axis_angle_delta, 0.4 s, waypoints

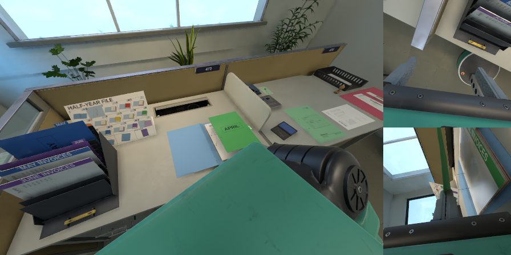R 239 -564 103, 95 29 -8, -7 -3 -100, 0. L 480 537 433, 0 0 -100, 0 -100 0, 110. Base. Head -34 50. Camera 115 -42 719, 53 -36 -77, -56 -83 0

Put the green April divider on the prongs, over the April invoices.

right position: 1.1 1.2 -1.6; rotation: -0.36 0.01 0.93 1.8; gripper: 0.0
left position: 0.0 0.0 0.0; rotation: 0.70 -0.61 0.38 0.1
base: 0.0 0.0 0.0
